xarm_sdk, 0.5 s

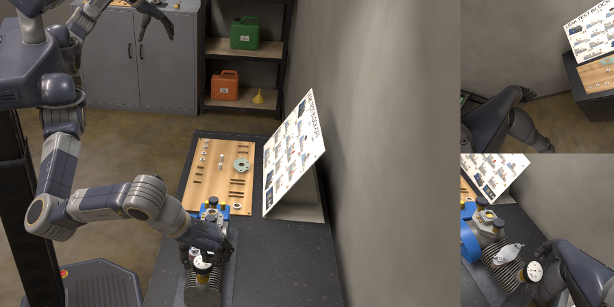R 341 -662 178, 1 0 -100, 100 -6 1, 56, tips 15 11 124, 24 82 125, 6 82 125, -10 41 64, -22 39 58. L 422 297 360, 0 0 -100, -100 0 0, 96, tips 15 12 123, 21 -106 124, 4 -106 125, -13 -107 122, -28 -104 102. Base. Camera 155 -1294 887, 29 79 -55, 95 -32 4
right.set_servo_cartesian([340.8, -661.6, 177.6, 179.6, 0.1, 86.7])
right.set_gripper_position(497)
right.move_thumb(15.0, 10.9, 124.4)
right.move_index(24.0, 82.3, 125.1)
right.move_middle(6.3, 81.8, 124.9)
right.move_ring(-9.8, 41.0, 64.4)
right.move_little(-21.6, 39.5, 58.3)
left.set_servo_cartesian([422.2, 297.3, 359.6, 179.9, 0.1, -90.0])
left.set_gripper_position(850)
left.move_thumb(15.1, 12.0, 123.1)
left.move_index(21.1, -105.7, 124.2)
left.move_middle(4.0, -106.2, 125.3)
left.move_ring(-12.5, -106.9, 121.5)
left.move_little(-28.1, -104.4, 102.2)
base.move(0.0, 0.0, 0.0)

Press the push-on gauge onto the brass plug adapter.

right.set_servo_cartesian([331.4, -657.8, 226.2, 179.6, 0.1, 85.2])
right.set_gripper_position(794)
right.move_thumb(15.0, -6.0, 124.4)
right.move_index(24.0, 99.3, 125.1)
right.move_middle(6.3, 98.8, 124.9)
right.move_ring(-9.8, 40.0, 65.4)
right.move_little(-21.6, 39.5, 59.3)
left.set_servo_cartesian([422.4, 297.1, 359.5, 179.8, 0.1, -90.0])
